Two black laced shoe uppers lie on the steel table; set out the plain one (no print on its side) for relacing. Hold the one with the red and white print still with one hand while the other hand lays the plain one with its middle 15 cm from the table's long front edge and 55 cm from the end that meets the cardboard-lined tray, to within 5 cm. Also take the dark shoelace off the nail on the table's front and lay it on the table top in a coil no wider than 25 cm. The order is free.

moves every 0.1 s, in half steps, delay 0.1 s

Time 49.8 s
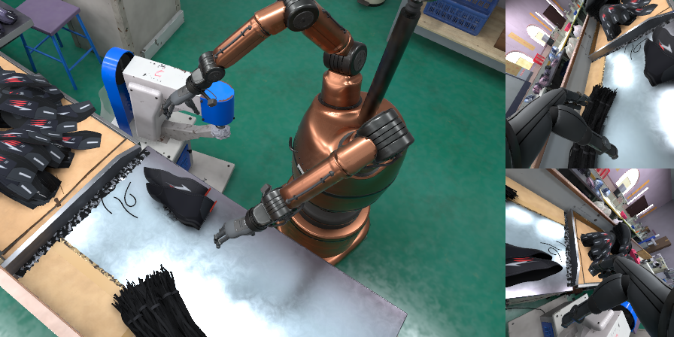C558 R454779472500600500401500483081t513490603i518589604m503590605r489590602e539688494 L500782365501600500598500518080t513510603i518411604m503411605r489410602e580685385

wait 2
Li501500500r500509501
Lm501500500r500536496
Li502500500m502500500r502554473
Lr502545457
Lr502522462
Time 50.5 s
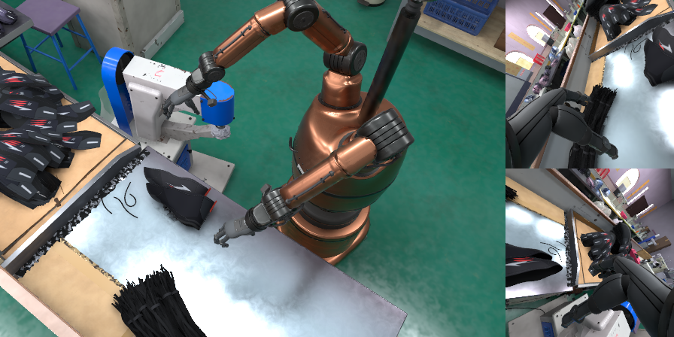C558 R454779473500600500401500483081t513490603i518589604m503590605r489590602e539688494 L500782365501600500598500518080t513510603i519411604m505411605r490456589e580685385

Lr501504480
Lr500501493
Rt500501500i500499500m500499500r500499500 Lt500499500i500501500m500501500r500499495
R500516496496496507500t500512501i500488501m500488500r500488500 L500512521495506502500t500488501i500515501m500512500
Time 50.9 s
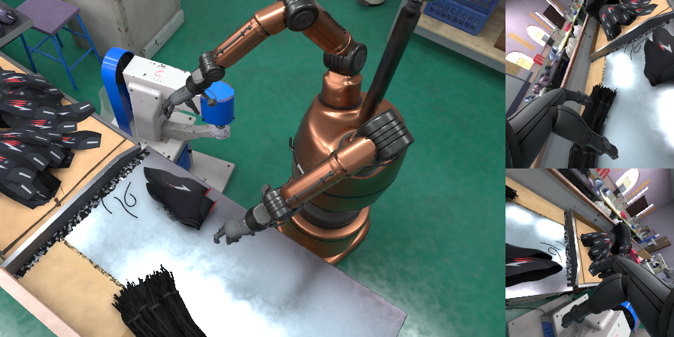C558 R454779473500600500401500483081t513490603i518589604m503590605r489590602e539688494 L500782365500600500598500518080t513511603i520411604m505411605r492467559e580685385

R500540491491488518500t500511501i500486501 L504532552484516505500
R501556489485482524500t500514501i500487501m500488500r500489500 L504544574478522507500t500486501i500513500m500512500
R502558488483482527500t500512500i500489500m500488500r500489500 L503546581476524507500t500488500i500511500m500512500
R501556485482482529500t500512500i500489500m500488500r500488500 L504548579476524507500t500487500i500512500m500512500
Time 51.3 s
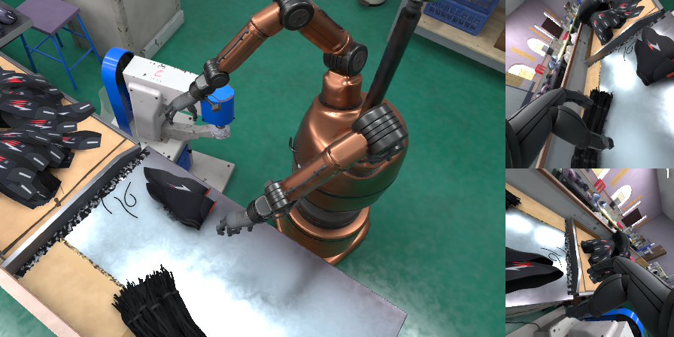C558 R453787470487599492405485474060t513503605i518574606m503577605r490577602e532692500 L500789377496599488600505506059t513497605i520427605m505424605r491466556e573684392

R502558483483482527500t500511500i500490500m500488500r500488500 L505548575476524507500t500487500i500512500m500512500
R501558485483482527500t500506500i500498500m500498500r500494500 L505548575476524507500t500490500i500505500m500510500
R501560485483482527500t501520496i500491498m500495499r500496500 L504550577476524507500t500497500i500504500m500505500
R501560485483482527500t500502499i500496499m500498499 L504550577477524508500t500497500m500504500
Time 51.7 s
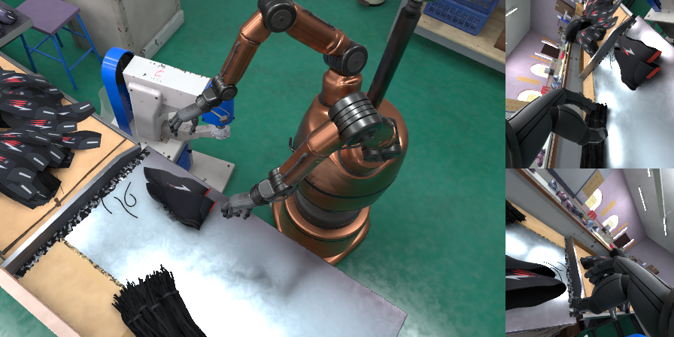C558 R453800466469592478414463465038t513515605i518565606m503566605r490565602e521704505 L501799393487595472599510486032t513483605i520439605m505438605r491466556e559687400

R499560486483482527500t501516496i500488497m500492498 L505548575477524508500t500495499i500504499m500503499
R499558486483482527500t500492502i500503501m500499501e455588499 L505548575476522507500t501483496i499509498m500509497r500500498
R500558487485482528500 L504548577476522507500t500494499i500503499m500503499r500500499
R500560487485482528500m500502501 L504550577477524508500t500504501i500497501m500498501r500500501e431560561
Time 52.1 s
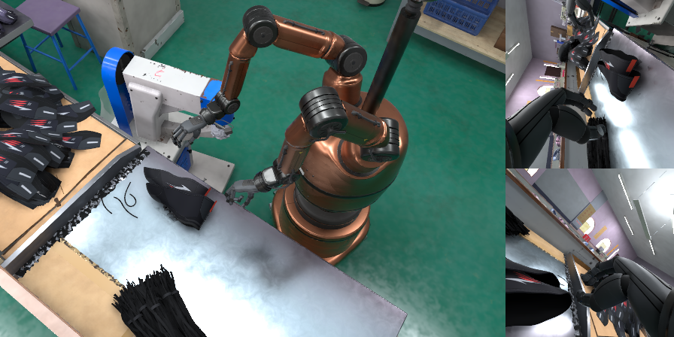C558 R452813462455581462429442460024t513523604i518558605m503561605r490563602e512722505 L501810409475588459594511467016t513474603i519445604m505444604r491466555e543697413

R499562486483482527500 L504550574477524508500r500500501
R499560486483482527500 L500552568476524507500
R500560487483482527500 L491556563476524507500
R499562488483482527500 L481560553478524507500
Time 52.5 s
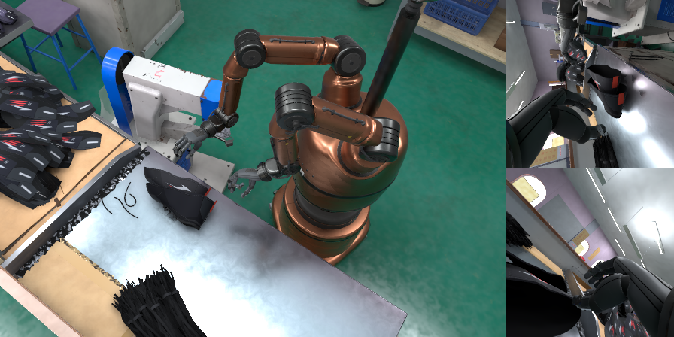C558 R452827458446563445451423459034t513516605i518563605m503562605r490563602e507746506 L500822426460576449584508447028t513481605i520440606m505440605r491466555e531712428

R499562486483482527500 L472564544478524507500
R501544489489488521500 L466568539476524507500
R502518496 L462570534476524507500
R500500500 L472550523483518507500
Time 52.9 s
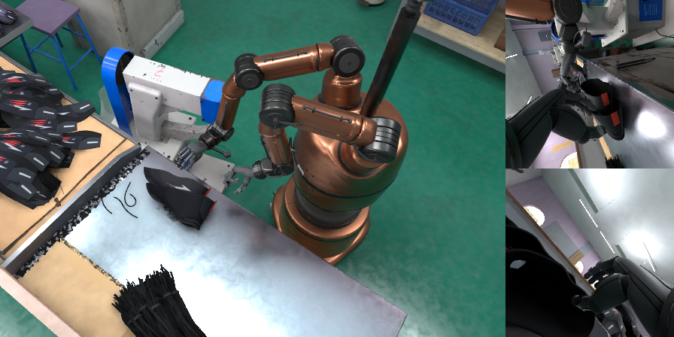C558 R452836456443550435467414462034t513516605i518563605m503562605r490563602e508765506 L494835433448566445574502433028t513481605i520440606m505440605r491466555e525730441

R500498500500500500500 L488522510
R501500498
hold
hold
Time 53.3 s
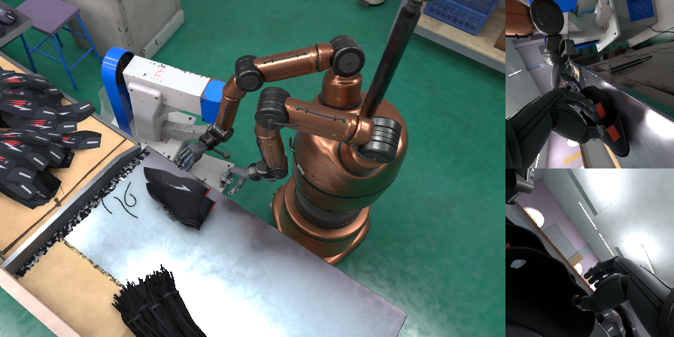C558 R452836456443550435467413462034t513516605i518563605m503562605r490563602e508765506 L491839435444561445570500429028t513481605i520440606m505440605r491466555e524734443

R493500492 L490510488
R481502476 L472526472
R473506465 L462534460
R471506464 L463530458
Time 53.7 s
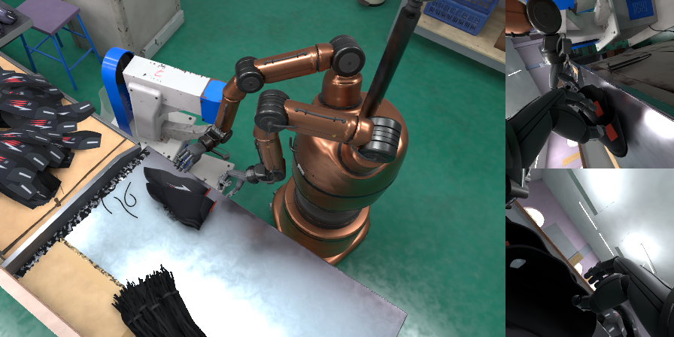C558 R449837452443550435467413462034t513516605i518563605m503562605r490563602e509768504 L487843432444561445570500429028t513481605i520440606m505440605r491466555e523738440

R473506465 L468522458
R473506465 L471514460
R480504474 L479508471
L491504486
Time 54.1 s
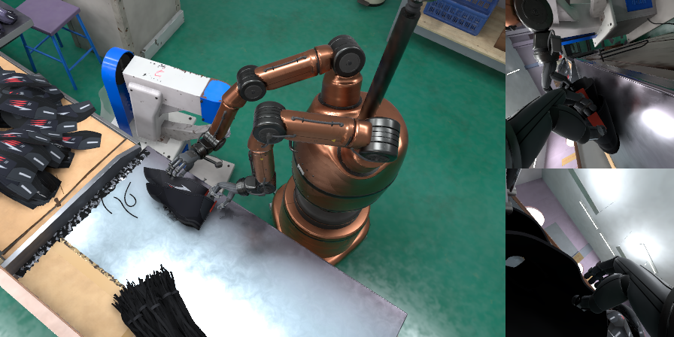C558 R443838445443550435467413462034t513516605i518563605m503562605r490563602e511773500 L480848423444561445570500429028t513481605i520440606m505440605r491466555e522742434

hold
Rt500503500i500498500m500499500r500498500 Lt500498500i500502500m500501500
Rt500508500i500495500m500495500r500495500 Lt500494500i500506500m500505500
Ri500495500r500495500
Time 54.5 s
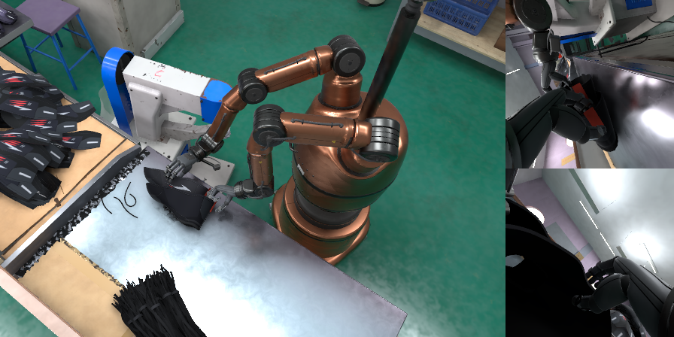C558 R442838444443550435467413462032t513517605i518562605m503562605r490562602e511773500 L480848422444562445570500429027t513480605i520441606m505441605r491466555e522742434

Rt500507500i500494500m500495500r500495500 Lt500495500i500506500m500505500
Rt500506500i500494500m500495500r500494500 Lt500495500i500506500m500505500
Rt500506500i500494500m500495500r500494500 Lt500495500i500506500m500505500
Rt500506500i500494500m500495500r500494500 Lt500495500i500506500m500505500
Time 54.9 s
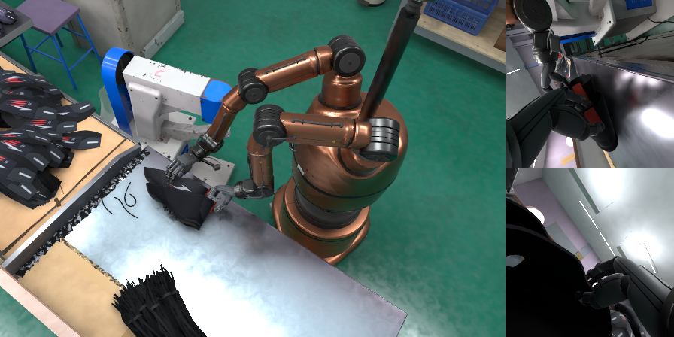C558 R442838444443550435467413462017t513526605i518554606m503555605r490555602e511773500 L480848422444562445570500429013t513474605i520449606m505447605r491466555e522742434

Rt499506500i500494500m500495500r500494500 Lt500495500i500506500m500505500
Rt499506500i500494500m500495500r500494500 Lt500495500i500507500m500505500
Rt500506500i500494500m500495500r500494500 Lt500494500i500507499m500505500
Rt500507500i500494500m500495500r500494500 Lt500494500i500508498m500506500
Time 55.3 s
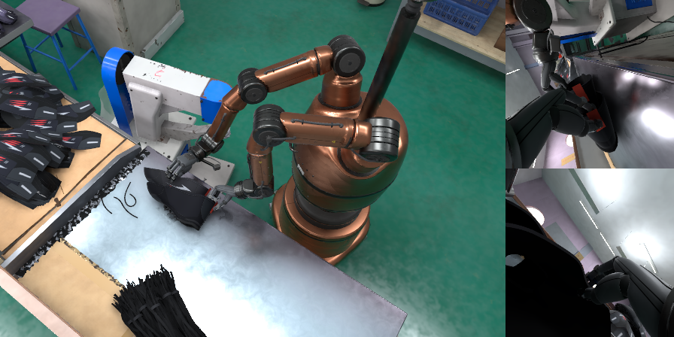C558 R442838444443550435467413462004t512532605i518548606m503549605r489549603e511773500 L480848422444562445570500429003t513470605i520454607m505453606r491466555e522742434

Rt500508499i500493499m500495500r500494499 Lt500492499m500506500
Ri500491497m500494499r500493499 Lt500496498m500507499
Rt500505498i500495498m500493499r500494499 Lt500491497m500503498
Rm500493499 Lt500485496i497507498m499505497r500500499
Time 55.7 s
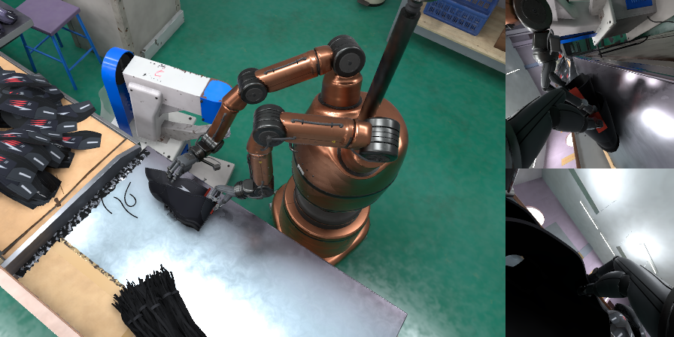C558 R442838444443550435467413462001t512532606i519545606m503546606r489542602e511773500 L480848422444562445570500429001t513471606i522457606m506457607r491466555e522742434

Ri499497499m500492499 Lt501479494i496509497m499507496r500500497
Rt501514497i499495499m501497498 Lt501477493i496510496m499509495
Rt502520494i499492497m501497497
Rt502526492i498489496m501495496 Lr500500498
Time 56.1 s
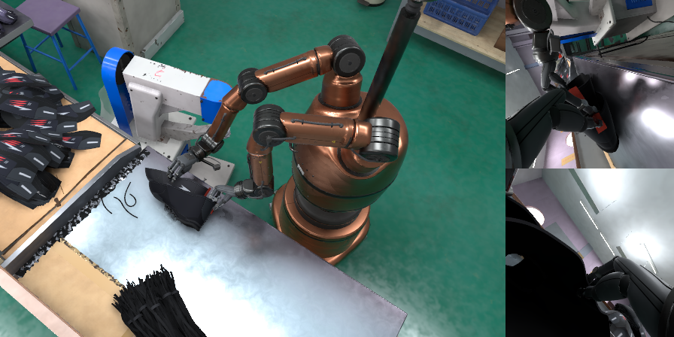C558 R442838444443550435467413462000t512532606i518545606m503544607r489539602e511773500 L480848422444562445570500429000t513468606i521457606m506456606r491466553e522742434

Lr500500498
Li496510496r500500498
Lr500500498
Lr500499498
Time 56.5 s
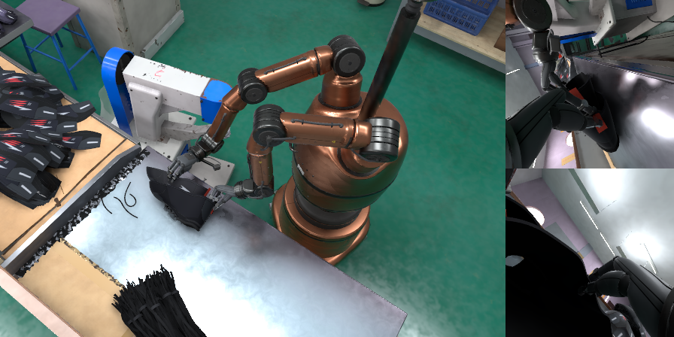C558 R442838444443550435467413462000t512534606i517546607m503545607r489539602e511773500 L480848422444562445570500429000t513468606i522458606m506456606r491466550e522742434

Lr500499498
L497496485500496500500t501478492r500499498
L494492460500488500500r500499498
L493490444500482500500
L495490441500482500500r500499499
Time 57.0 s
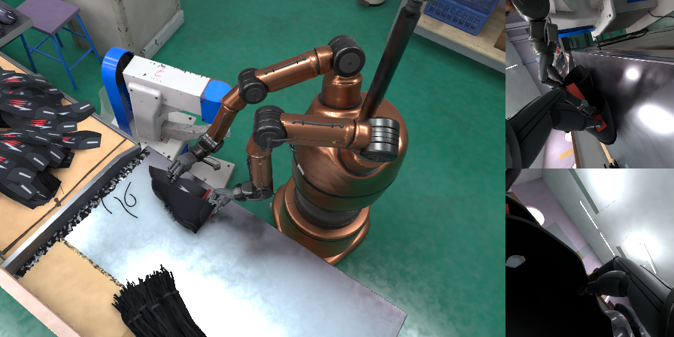C558 R442838444443550435467413462000t512534606i517546607m503545607r489539602e511773500 L479847415448562440576500435000t513468606i522458605m506456606r491464547e522741431

L503492438500484500500
L516492436500488500500
L530490434500490500500
L538492436500492500500
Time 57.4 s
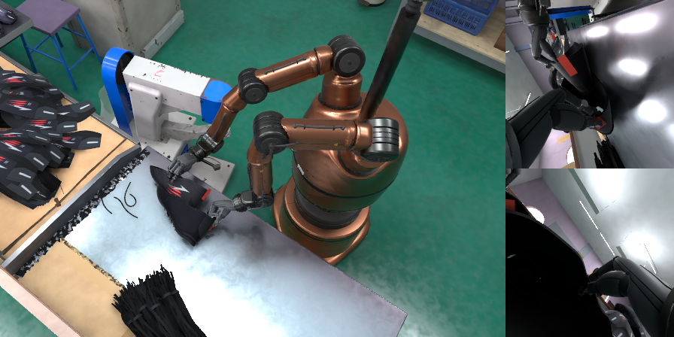C558 R442838444443550435467413462000t512534606i517546607m503545607r489539602e511773500 L482845401455562436582500442000t513468606i521458605m507456607r491464547e523739424

L548494439
L559496445500504500500
L567498450500510500500
L574498453500512500500
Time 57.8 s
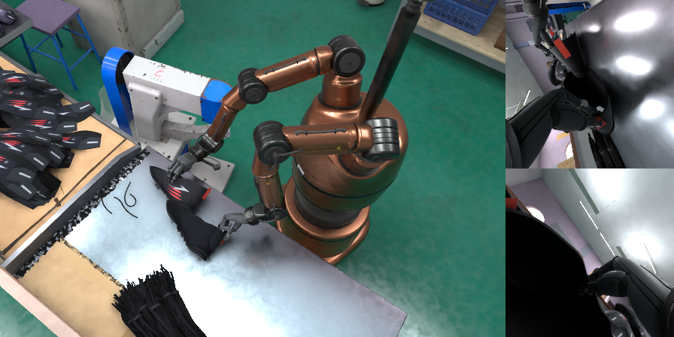C558 R442838444443550435467413462000t512534606i517546607m503545607r489539602e511773500 L494844389453562437581500441000t513468606i521459605m507456607r491464547e524740415

L573500460500514500500
L572502466500514500500
L569504477500512500500
L564506486500508500500
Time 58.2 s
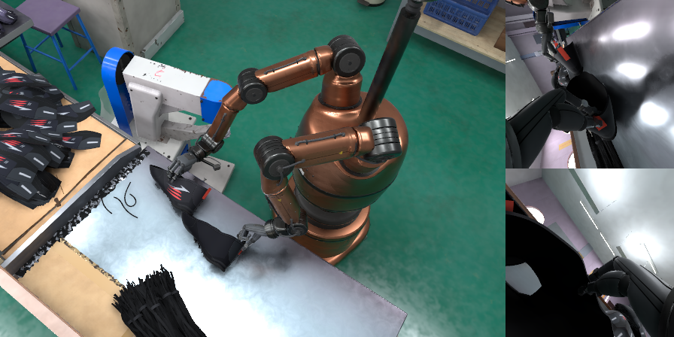C558 R442838444443550435467413462000t512534606i517546607m503545607r489539602e511773500 L510845382448562441574500433000t513468606i521458605m507456607r491464547e525745406

L561508496499506502500
L557510503499504502500
L555510507500504500500
L555510507500506500500
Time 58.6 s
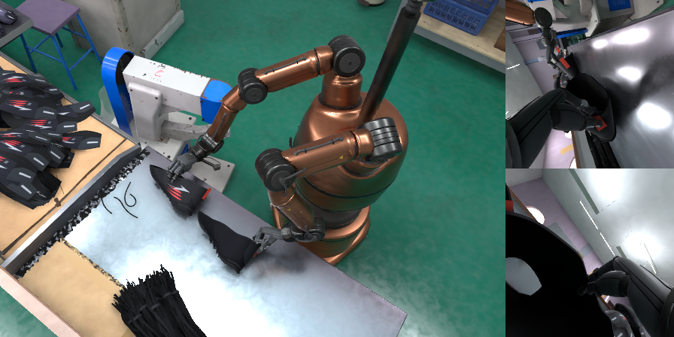C558 R442838444443550435467413462000t512534606i517546607m503545607r489539602e511773500 L522847382445562443572500430000t513468606i521458605m507456606r491464547e527753402

L541508504
L520504501500502500500
hold
hold
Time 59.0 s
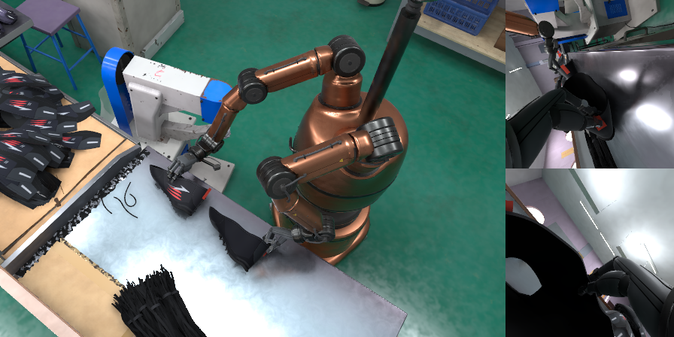C558 R442838444443550435467413462000t512534606i517546607m503545607r489539602e511773500 L528848382444562445570500429000t513468606i521458605m507456606r491464547e527757400

L498500499500498500500
L498500490500492500500
L500500479500486500500
L500500475500482500500
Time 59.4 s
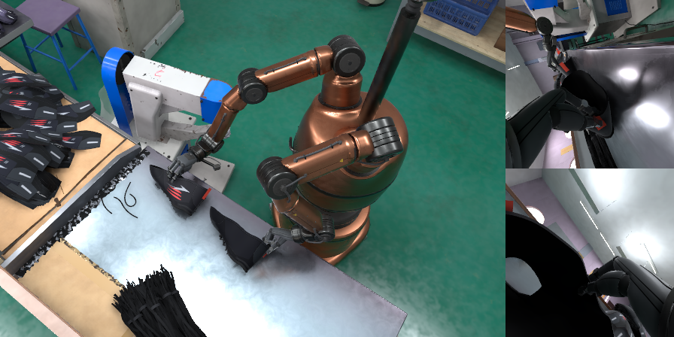C558 R442838444443550435467413462000t512534606i517546607m503545607r489539602e511773500 L528848380447561442574500433000t513468606i521459605m507456606r491464547e528756399

L501500476500482500500
L501498485
L500498496
hold
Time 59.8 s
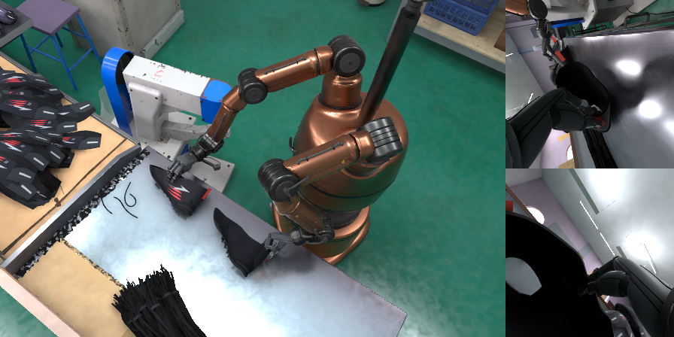C558 R442838444443550435467413462000t512534606i517546607m503545607r489539602e511773500 L528848377452561438579500439000t513468606i521459605m507456606r491464547e529755397

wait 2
Rt503520494i500489496m501494497r500501500 L500500500500498500500t501481493i497507497m498508495r500500501
Rt502507498i501499499m501502498r500508501 Lt500493497i499496501m499499498r500501504
Rt501492499i501510500m501510499r500516501 Lt500506498i499489500m499490498r500502506
Rt500487499i500513499m500512499r500516500 Lt500510498i500484501m500487499r500501506
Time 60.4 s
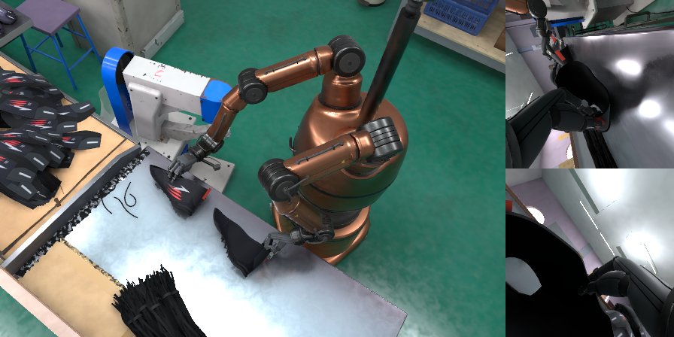C558 R442838444443550435467413462001t512534606i518548607m503548606r489544603e511773500 L528848377452561437580500440001t512469606i521457606m506454606r491465549e529755397

Rt500485497i500511498m500510499r501513499 Lt501512498i499484499m499488499r500501506
Rt500490499i500505499m500505500r501506499 Lt500508499i499491499m500494500
Rt500496500m500501500r500502500 Lt500503500r500501502
Ri500499500 Lm500500501
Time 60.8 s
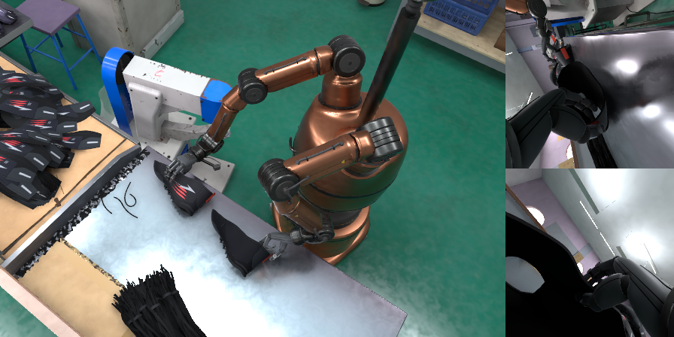C558 R442838444443550435467413462025t512521604i518559605m503558605r490558602e511773500 L528848377452561437580500440025t513479604i520442605m505442605r491466556e529755397

R512494515 L509494516i500501500
R533486540t500501500 L526484545
R541470560500502500500 L523476569
R531452566501506498500 L493476578
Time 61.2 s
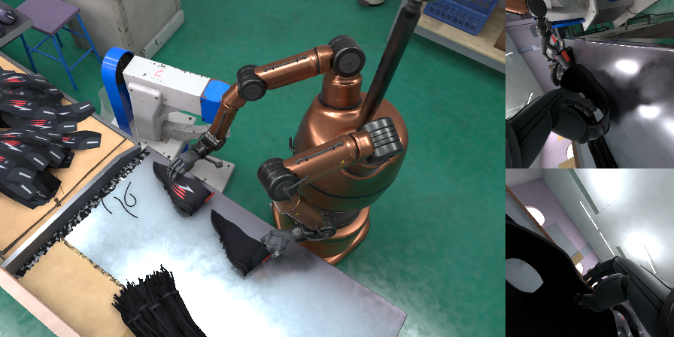C558 R447836450443550435467414462025t512521605i518558605m503558605r489558602e509766504 L531846383453562437580500440024t513479604i519442605m505442605r491467556e527755400

R515438567503512495500 L463478582
R504426565503514495500e489404528 L448480586
R498420564505516496500e499400524 L445486586501502498500
R495418565505516496500 L446494589504502497500
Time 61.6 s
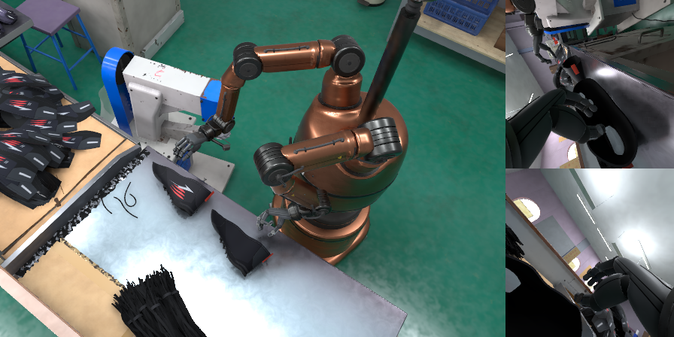C558 R450822465439553442461415464024t512521605i518558605m503558605r489558602e507745511 L523841401452561437580500440024t513479604i519443605m505442605r491467556e524746411

R496422568504516493500 L448500590504502497500
R497426573504518493500 L449502593505502496500
R499434579505518496500 L450506591505502496500
R501440584505516496500 L448508590505502498500
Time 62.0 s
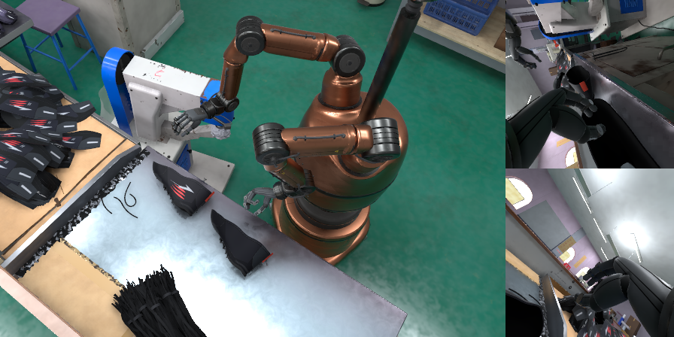C558 R449804483433558453452419467024t512521605i518558605m503558605r489558602e510726519 L510842423453565440579500439024t513479604i519443605m505442605r491467556e522741423

R503446588503516495500 L447514587505502498500
R505448589503518495500 L448520586505502496500
R505450589506518494500 L449526584505500496500
R506450591506516494500e534444529 L447532583504498497500
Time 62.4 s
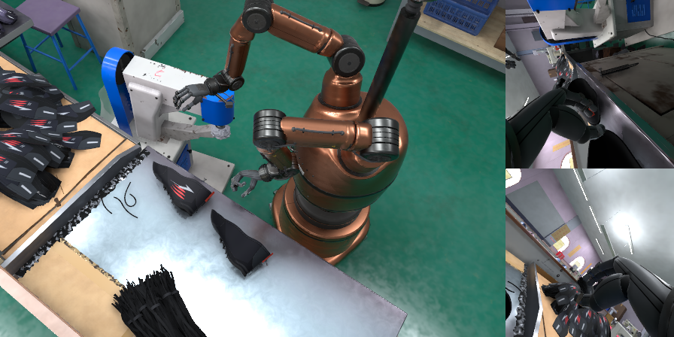C558 R450793502431563464444422472024t512521605i518558605m503558605r489558602e516713528 L498847442455568442579500438024t513479604i519443605m505442605r491467556e522741433

R506462571503512495500 L446540580504496497500
R501482532501506498500 L445546577504496497500e502548539
R498496508 L446548573503496499500e505554537
L446550573503496499500
